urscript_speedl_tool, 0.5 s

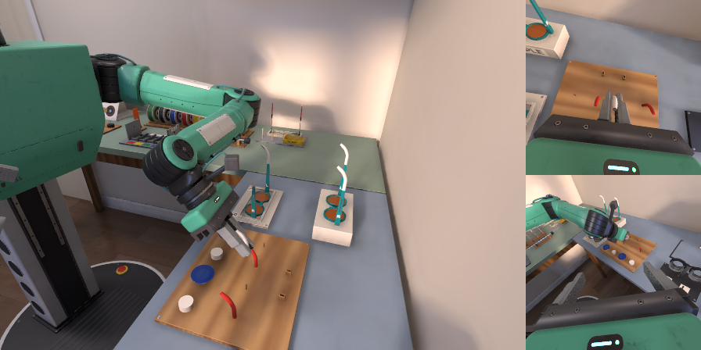R -316 190 279, 71 53 47, 52 5 -85, 110. L -24 369 388, 63 75 -19, -29 0 -96, 6. Base. Camera 456, 1 48 88, 100 -2 0

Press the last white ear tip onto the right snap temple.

speedl(in_tool([0.000, 0.000, 0.000, 0.00, 0.00, 0.00]), a=5) # right
rq_move(0) # right
speedl(in_tool([0.033, -0.191, -0.113, -0.01, -0.01, -0.01]), a=5) # left
rq_move(254) # left
set_base([0.000, 0.000, 0.000])
